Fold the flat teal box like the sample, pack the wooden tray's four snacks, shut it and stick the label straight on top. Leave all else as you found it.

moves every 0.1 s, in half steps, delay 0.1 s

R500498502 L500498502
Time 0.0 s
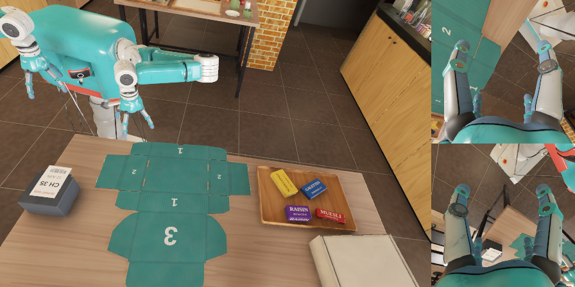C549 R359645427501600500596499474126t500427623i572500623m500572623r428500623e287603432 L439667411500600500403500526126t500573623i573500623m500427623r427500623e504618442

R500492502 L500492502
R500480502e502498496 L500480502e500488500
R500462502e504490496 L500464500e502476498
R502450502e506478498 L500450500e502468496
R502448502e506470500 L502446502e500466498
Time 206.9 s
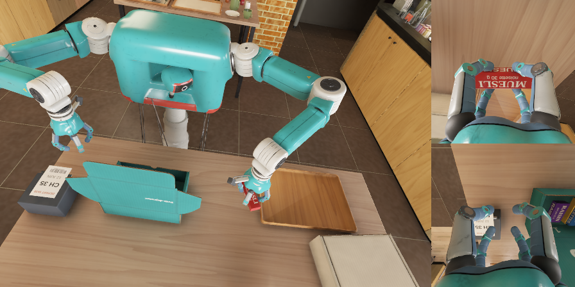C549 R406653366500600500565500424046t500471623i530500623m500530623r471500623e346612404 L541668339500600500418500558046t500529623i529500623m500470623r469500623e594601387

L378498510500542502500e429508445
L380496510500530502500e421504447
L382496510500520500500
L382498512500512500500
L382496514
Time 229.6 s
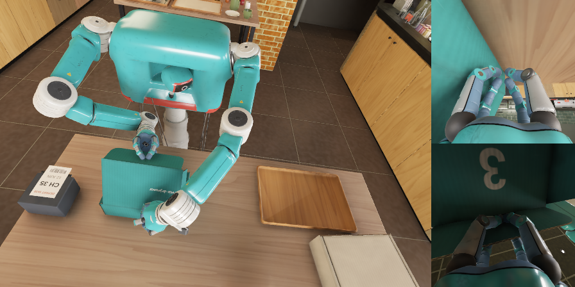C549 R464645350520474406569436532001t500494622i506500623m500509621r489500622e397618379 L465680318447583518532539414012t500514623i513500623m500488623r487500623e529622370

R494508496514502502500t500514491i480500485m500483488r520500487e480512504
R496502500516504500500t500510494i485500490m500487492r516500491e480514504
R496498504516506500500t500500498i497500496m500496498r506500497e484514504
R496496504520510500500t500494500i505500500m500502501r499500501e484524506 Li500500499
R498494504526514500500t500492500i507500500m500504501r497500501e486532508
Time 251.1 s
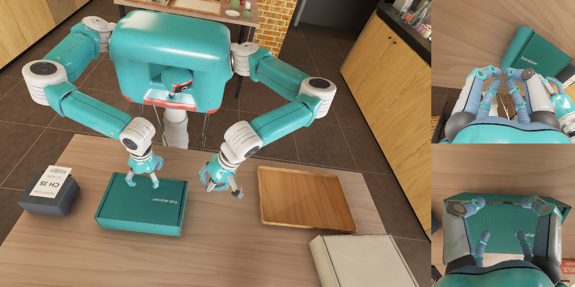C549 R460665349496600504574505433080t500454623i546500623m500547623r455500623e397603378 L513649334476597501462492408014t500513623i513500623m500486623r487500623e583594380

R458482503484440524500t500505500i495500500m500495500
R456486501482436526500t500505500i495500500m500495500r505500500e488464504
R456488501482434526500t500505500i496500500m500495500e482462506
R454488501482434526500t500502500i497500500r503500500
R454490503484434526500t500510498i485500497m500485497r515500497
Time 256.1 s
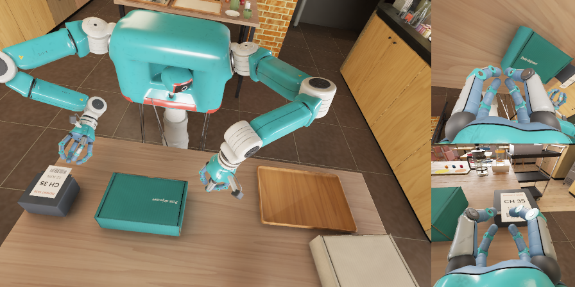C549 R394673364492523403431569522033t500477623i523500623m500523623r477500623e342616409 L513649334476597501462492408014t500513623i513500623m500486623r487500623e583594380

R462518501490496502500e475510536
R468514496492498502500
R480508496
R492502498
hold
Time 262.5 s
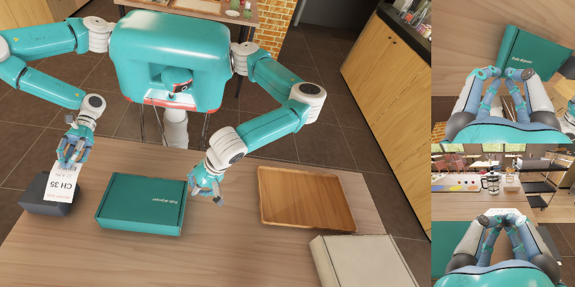C549 R412649342494521402431569519000t500494622i506500623m500506622r494500622e352598398 L503651331476597502448488415014t500513623i513500623m500486623r487500623e575597375

R596512505i475499481m501477484r522499484 L464504487496516500500
R596510505500498500500i475499481m501477484r522499484 L466504489496516500500
R594508505i475499481m501477484r522499484 L466504491494516500500
R594510505i475499481m501477484r522499484 L464504489494516500500
R594510505i475499481m501477484r522499484 L466504489496514500500
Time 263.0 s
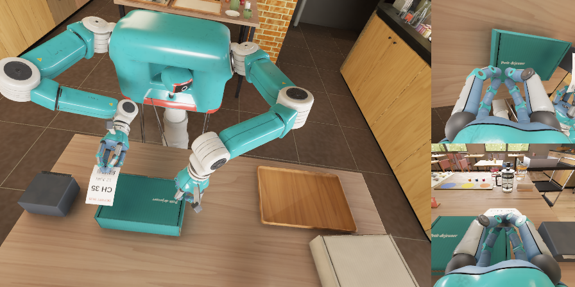C549 R441653343494521402431570519000t500494622i506500623m500506623r494500622e380610382 L493653326476597501435485426014t500513623i513500623m500486623r487500623e563599370

R594510505i475499481m501477483r522499484 L466506489496514502500
R588510507500498502500i475499481m501477483r522499484 L468506490496514502500
R554506505i475499481m501477483r522499484 L478502496498510500500
R518502504i475499481m502477484r522499484 L490498500
R500500502i475499481m502477484r522499484 L496498502
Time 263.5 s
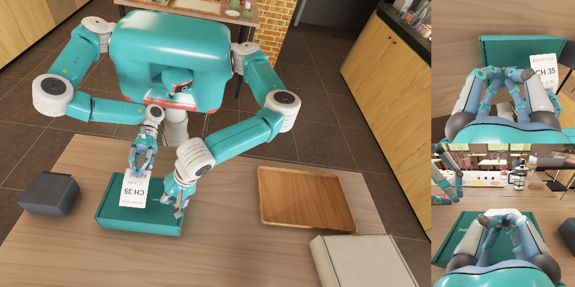C549 R458656344494521402430569519000t500494622i506500623m500506622r494500622e397616379 L486655324476597502428483433014t500513623i513500623m500486623r487500623e556601369

Ri475499481m502477483r522499484
Ri475499481m502477483r522499484
Ri475499481m502477483r522499484
Ri475499481m502477483r522499484
Ri475499481m502477483r522499484
Rt501515490i475499481m502477483r522499484
Rt501515490i474499481m502477483r522499484
Ri474499480m502477483r522499484
Ri474499480m502477483r522499484
Ri475499480m502477483r522499484
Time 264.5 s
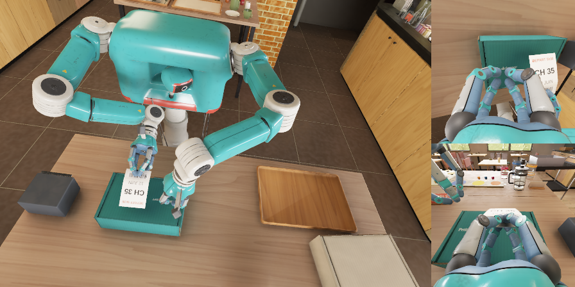C549 R458656344495521402430569519000t500494622i506500623m500506622r494500622e396616379 L486655324476597502428483433014t500513623i513500623m500486623r487500623e556601368

Ri475499480m502477483r522499484
R500506500504502498500i474499480m502477483r522499484 L492498504
R500522494510504498500i475499480m502477483r522499484 L478504504
R500532494516502500500i475499480m502477483r522499484 L468510504
R500536502516500500500i475499480m502477483r522499484 L466512503
R500534510512500498500i475499480m502477483r522499484 L466510505
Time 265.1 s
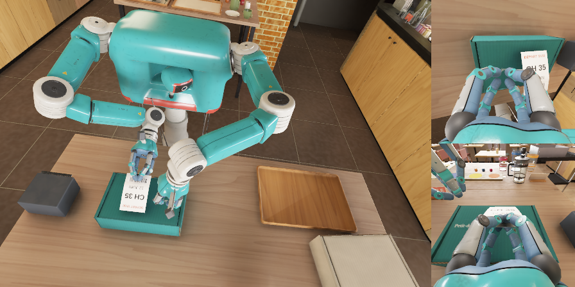C549 R458663343493530405431567526000t500494622i506500623m500506622r494500622e396619380 L480657325476597502428483433014t500513623i513500623m500486623r487500623e551602368

R502532514510500498500i475499480m502477483r522499484 L466510505
R502528512508500500500i475499480m502477483r522499484 L464512505
R500524510506500500500i475499480m502477483r522499484 L464512505
R500516508504500500500t501515489i475499480m502477483r522499484 L466510505
R500510506t501515489i475499480m502477483r522499484 L468510502
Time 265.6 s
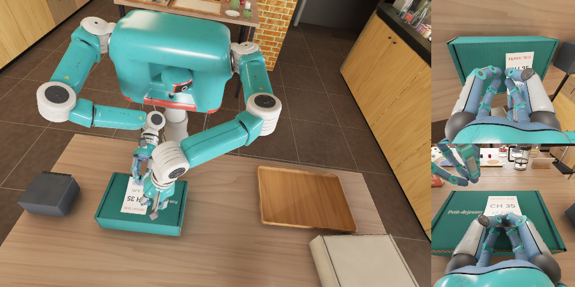C549 R458671345493537407431566531000t500494622i506500623m500506622r494500622e396623380 L470661325476597502428483433014t500513623i513500623m500486623r487500623e543604367

R502506504i475499480m502477483r522499484 L454520505
Rt501515490i475499481m502477483r522499484 L430534505
Rt501515490i475499480m502477483r522499484 L428538505
Rt501515490i475499480m502477483r522499484 L448532505
Rt501515490i475499480m502477483r522498484 L476524504
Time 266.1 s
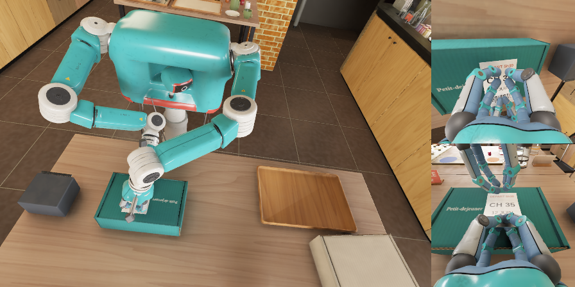C549 R458672346494537407431566531000t500494622i506500623m500506622r494500622e396624380 L456669326476597502428483433014t500513623i513500623m500486623r487500623e529609368

Rt501515490i475499480m502477483r522498484 L494518502
Rt501515490i475498480m502477483r522498484 L500516502
Rt501515490i475498480m502477483r522498484 L500516502
Rt501515490i475498480m502477483r522498484 L500510502
Rt501515490i475498480m502477483r522498484 L500508502
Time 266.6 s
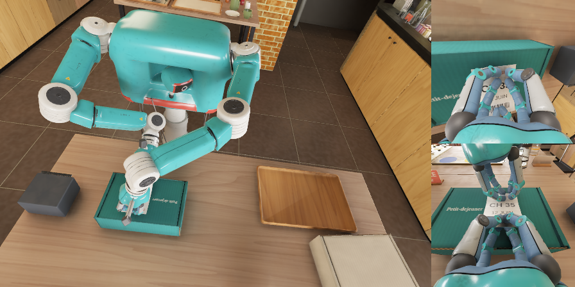C549 R458672346493537407431566531000t500494622i506500623m500506622r494500622e396624380 L455673326476597501428483433013t500513623i513500622m500487622r487500623e525612369

Rt501515490i475498480m502477483r522498484 Lm500499501
Rt501515490i475498480m502477483r522498484
Rt501515490i475498480m502477483r522498484 Li502500502m500498502
R500496500t500508496i486499492m501488493r512499493
R500492500t500499500i499500500m500499500r501500500 Lm500497502
R500490500t500499500i501500500m500501500r499500500 Li503500502m500496502
R498492500t500497500i502500500m500503500r498500500
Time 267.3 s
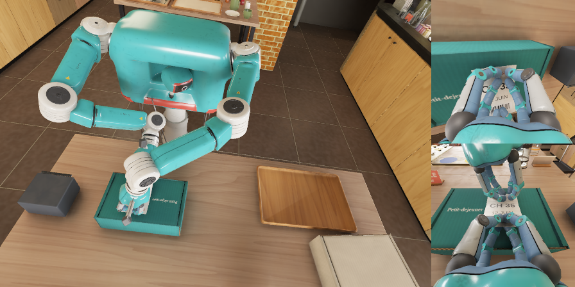C549 R458671346494537407431566531002t500492623i508500624m500507623r492500623e396623380 L455674326476597501428483433012t500513623i512500622m500488622r487500623e525612369

R498494500t500497499i503500499m500504499r497500499 Lm500495503
R498494502t500492499i509500499m500510499r492500499 Li504500503
R498492514t500492500i512500499m500513500r489500500
R501492538t500493501i509500500m500514500r489500500 Li505500503m500494503
R493488548506494500500t500494501i507500501m500513500r489500500
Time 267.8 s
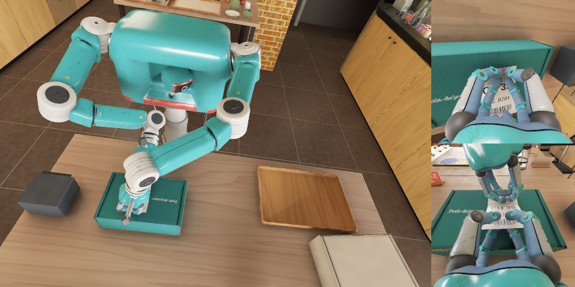C549 R458670347493537407431566531019t500484622i516500622m500517623r484500623e396623380 L454674326476597501428483433012t500513623i511500622m500488623r487500623e525612369

R471476540516482500500t500494501i506500501m500510499r492500500 Li507500503
R448466525522478500500t500491500i508500500m500511498r493500500 L504498500m500494503
R436468511524480502500t500491500i509500500m500512499r494500501 L502484502i507500502
R434470505526480504500t500492500i508500500m500510499r494500501 L506480506500500486500t500508500i516500502m500485502r492500500
R432470503526480506500t500491500i510500500m500512499r491500500 L510486514497500460500t500515500i518500499m500484499r485500500
